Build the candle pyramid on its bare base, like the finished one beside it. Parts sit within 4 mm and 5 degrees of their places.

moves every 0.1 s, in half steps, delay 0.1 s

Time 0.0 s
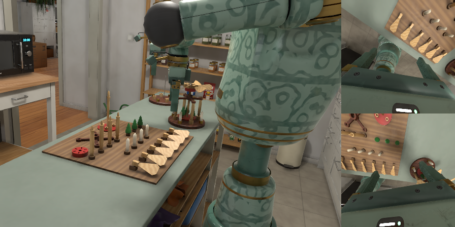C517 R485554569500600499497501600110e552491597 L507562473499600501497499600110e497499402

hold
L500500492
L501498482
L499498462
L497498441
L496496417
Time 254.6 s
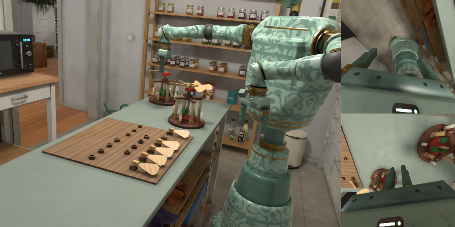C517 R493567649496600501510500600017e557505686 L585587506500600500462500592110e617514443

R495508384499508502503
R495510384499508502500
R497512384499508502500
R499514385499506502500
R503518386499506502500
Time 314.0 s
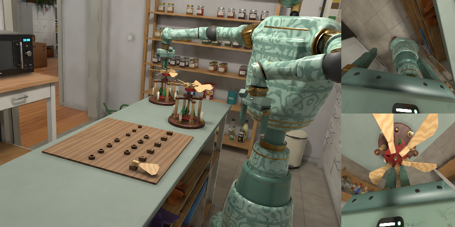C517 R496572710500600503416501446011e566507691 L586586506500600500462500592110e618514443

R500506500
R500504500
R500502500
hold
hold
R500500500498498501503
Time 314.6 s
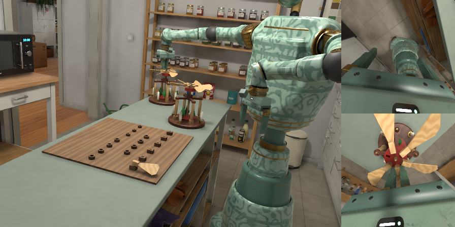C517 R496574711500600502416501446011e566508691 L586586506500600500462500592110e618514443

hold
R502494501500500500500
R502486499
R501472498
R500460500
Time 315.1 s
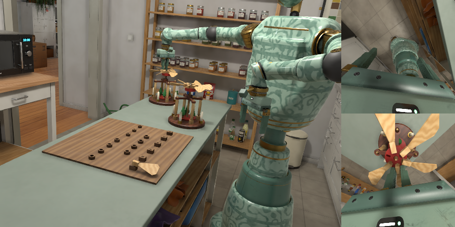C517 R496572710500600501416501445014e566507691 L586586506500600500462500592110e618514443

R502458501
R502466501
R500480500
R500492500
hold
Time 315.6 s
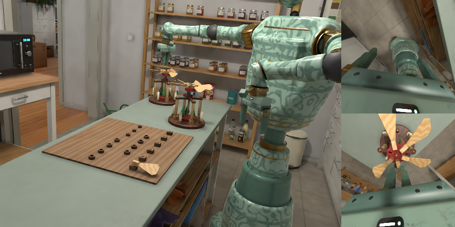C517 R496564711500600501416500445014e567505692 L586586506500600500462500592110e618514443

hold
B501501500
B503503500
R501498498 B507507500
B512512500
B516516500
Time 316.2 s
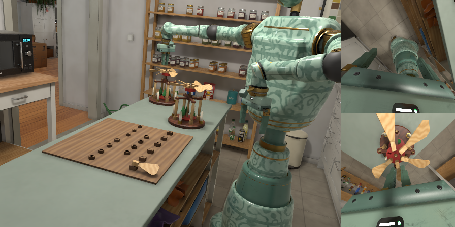C517 R496564709500600501416500445014e566505690 L585586505500600500462500592110e617514441

B519519500
B522522501
B525525501
B527527500
B529530500
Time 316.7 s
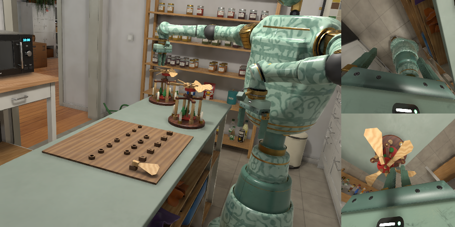C517 R490564695500600501417500445014e561505676 L580586491500600500461500592110e612514428

B531532501
B533533501
B534533501
B534534500
B533534500
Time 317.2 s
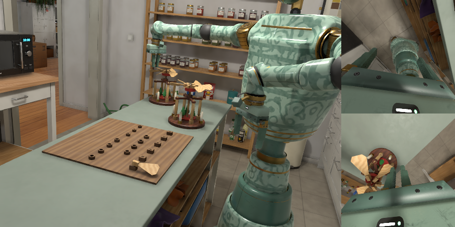C517 R481564673500600501417500445014e552505655 L571586469500600500461500592110e603514406

B532533500
B531531501
B530529501
B528528501
B525525500
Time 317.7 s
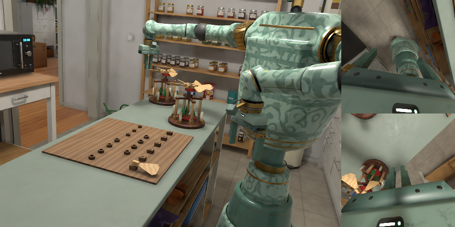C517 R472564651500600501417501445014e543505633 L562586447500600500461500592110e595514385

B522522500
B519519500
B515516501
B511512500
B507507500
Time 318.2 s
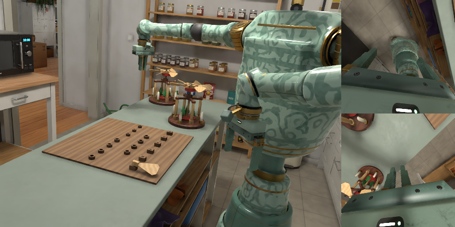C517 R466564636500600501417501444014e537505618 L557587433500600500461500592110e589514370

B504503500
hold
hold
hold
hold
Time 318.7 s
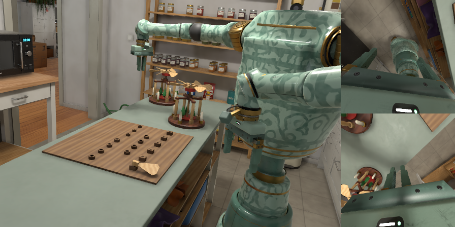C517 R465564634500600501417501444014e536505616 L555586430500600500461500592110e588514367

R501494490
R502492478500498500500
R506500454500494500500
R509510430500492500500
R509522409502492501500
